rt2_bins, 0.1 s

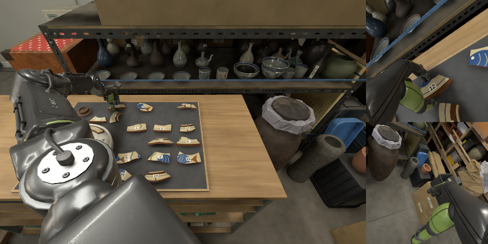R 332 -352 363, 0 0 -100, 100 0 0, 96, tips 15 -12 123, 21 106 124, 4 106 125, -13 107 122, -28 104 102. L 279 803 28, -3 -7 -100, -65 -76 7, 40, tips 15 -18 124, 24 -72 125, 7 -75 125, -10 -40 66, -21 -39 59. Base. Head 46 46. Camera 76 59 591, 49 50 -72, 71 -70 0

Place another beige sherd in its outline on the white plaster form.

0 128 128 128 128 128 128 0 128 128 128 128 128 128 128 128 128 128 128 128 128 128 128 128 128 129 128 128 128 193 128 126 128 128 129 128 128 128 128 128 128 128 128 128 128 128 128 128 128 128
